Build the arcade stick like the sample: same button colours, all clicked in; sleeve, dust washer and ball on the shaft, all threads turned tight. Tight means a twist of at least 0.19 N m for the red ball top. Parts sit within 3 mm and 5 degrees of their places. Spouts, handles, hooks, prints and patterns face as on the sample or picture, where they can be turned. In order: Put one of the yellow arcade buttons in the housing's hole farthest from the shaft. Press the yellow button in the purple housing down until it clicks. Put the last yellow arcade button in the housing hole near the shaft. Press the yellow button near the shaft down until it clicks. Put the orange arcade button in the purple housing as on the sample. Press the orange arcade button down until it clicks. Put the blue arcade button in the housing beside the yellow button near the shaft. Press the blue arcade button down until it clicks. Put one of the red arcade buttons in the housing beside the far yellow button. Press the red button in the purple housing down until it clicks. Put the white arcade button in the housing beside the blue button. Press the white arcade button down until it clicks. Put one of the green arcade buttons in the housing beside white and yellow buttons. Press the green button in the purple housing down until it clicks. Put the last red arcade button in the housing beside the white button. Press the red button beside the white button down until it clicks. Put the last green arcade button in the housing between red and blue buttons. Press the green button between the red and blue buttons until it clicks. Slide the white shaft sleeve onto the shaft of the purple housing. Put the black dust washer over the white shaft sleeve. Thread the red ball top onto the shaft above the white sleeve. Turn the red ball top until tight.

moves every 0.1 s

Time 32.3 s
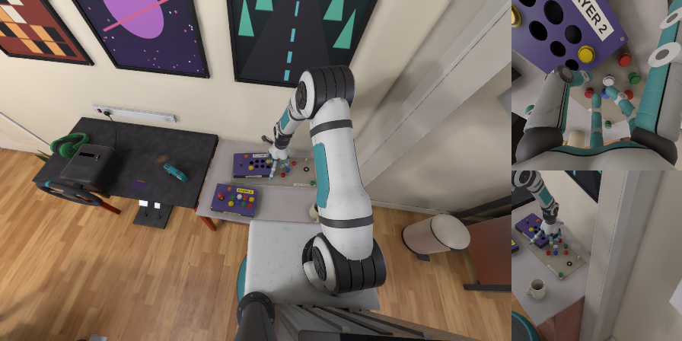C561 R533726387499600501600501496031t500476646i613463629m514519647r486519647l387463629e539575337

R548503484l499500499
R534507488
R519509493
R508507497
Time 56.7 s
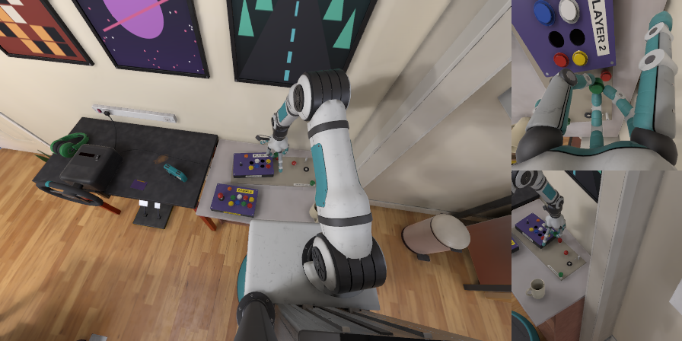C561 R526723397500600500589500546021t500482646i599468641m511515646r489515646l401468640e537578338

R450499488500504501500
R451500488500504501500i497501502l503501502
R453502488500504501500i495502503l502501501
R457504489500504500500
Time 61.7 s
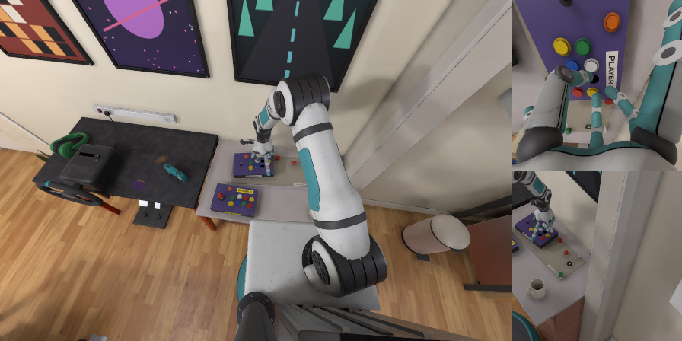C561 R512724395500600500581500559030t500477646i612464629m513519646r486519647l387464629e529579337

R541500513500481500500
R541503512500481500500
R539507511500482500500
R528511508500486500500
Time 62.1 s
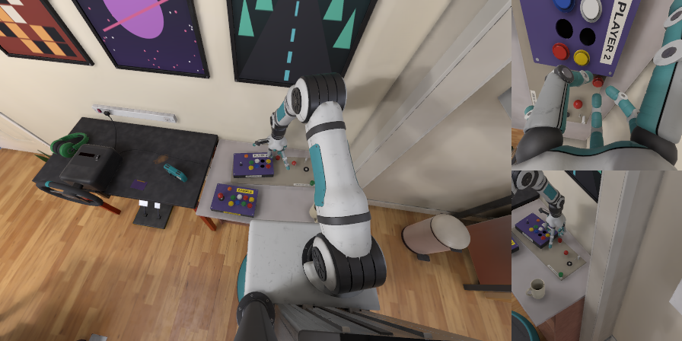C561 R529726401499600500561501579031t500476646i613464629m514519646r486519647l387464629e539581340

R516513504500491500500
R506509501501495499500
R502503500
R501500499500500500500
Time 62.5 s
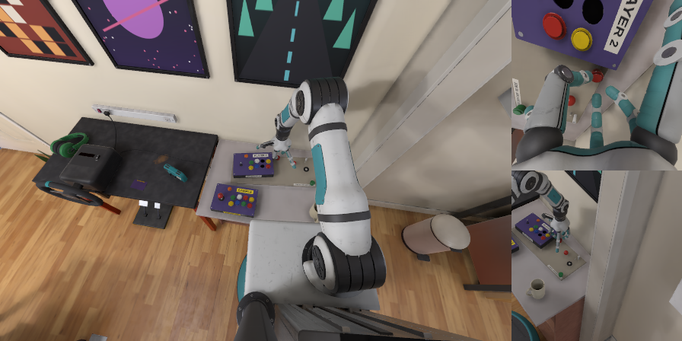C561 R533730402500600500554500584031t500476646i613464629m514519646r486519647l387464629e541585342

hold
R501499499
R500500499
R501505499
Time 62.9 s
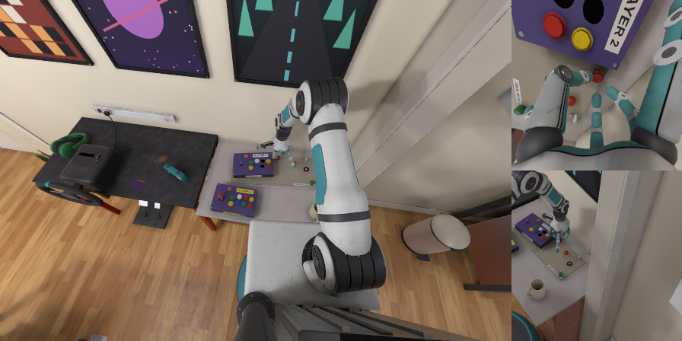C561 R533730402500600500554500584031t500476646i613464629m514519646r486519647l387464629e541585342

R501512499
R501516500
R501516500t500501500m500499500r501499500
R501510499t500504500m498496500r503496500
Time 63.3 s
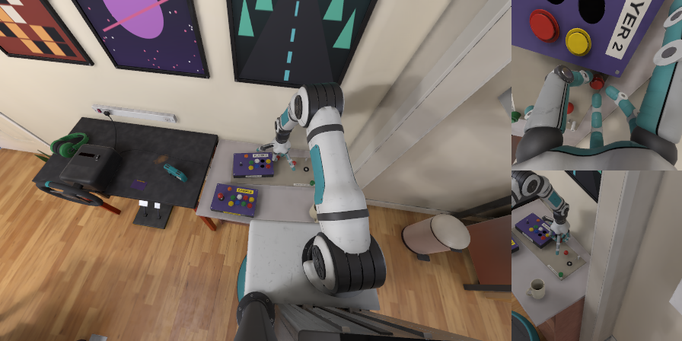C561 R533736402500600500554500584031t500477646i613464629m514519646r486519647l387464629e541590344

R501504499
Rt500504500m497496500r503496500
Rt500501500m499500500r501499500
Rt500505497i498501502m497496497r503496497l501500501
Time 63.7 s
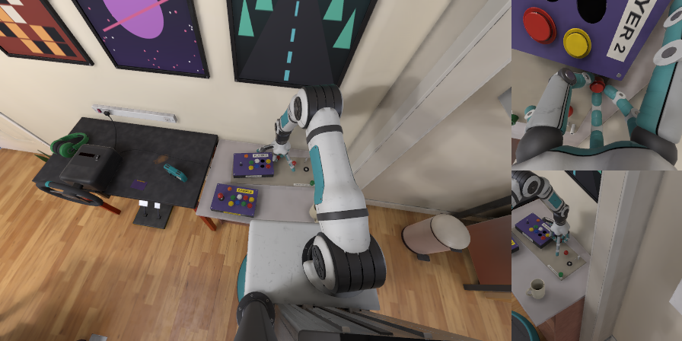C561 R533737402500600500554500584023t500480647i613464629m512516647r489515647l387464629e541591344

Rt500510495i495502505m495493495r505493495l505501504
Rt500512493i494502505m493490494r506491494l507502506
R500492499i494502505m494491495l506502505
R500483499i494502505r506492495l506502505
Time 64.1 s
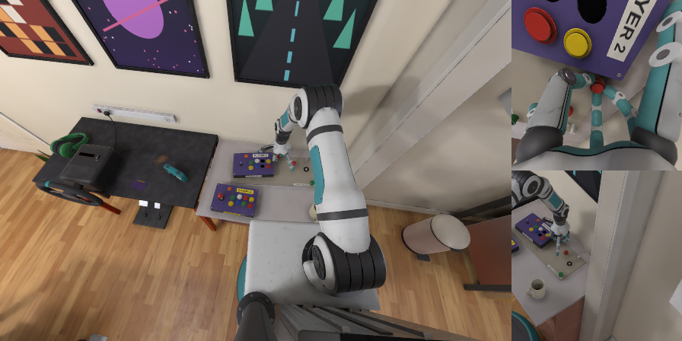C561 R533737402500600500554500584020t500482645i608465634m511516646r490514645l392465634e541590344

R498472498500499500500i494502505l506502505
R495466496500497500500i494502504l506502505
R489472494500494500500i494502504m494490494l506502504
R482483492500491500500i493502504l503501502
